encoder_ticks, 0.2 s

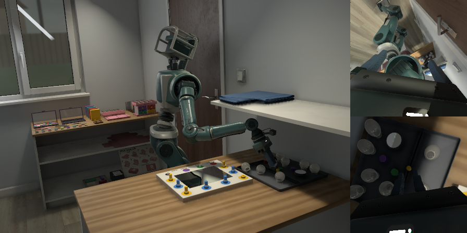R joints -12 47 30 92 -145 74 24, 376 -643 62, 36 -34 -87, -67 -74 2, 24. L joints 153 -6 76 126 20 104 126, 101 362 418, 14 -57 -81, 84 -37 40, 110. Torso joints 382. Base. Camera -273 -1961 618, 14 97 -21, 99 -15 -6
1908,2587,2388,3096,403,2892,2318,24,3787,1981,2914,3476,2273,3235,3476,110,382,0,0,2048

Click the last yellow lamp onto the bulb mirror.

1914,2585,2384,3090,397,2888,2326,24,3787,1981,2914,3476,2273,3235,3476,110,383,0,0,2048
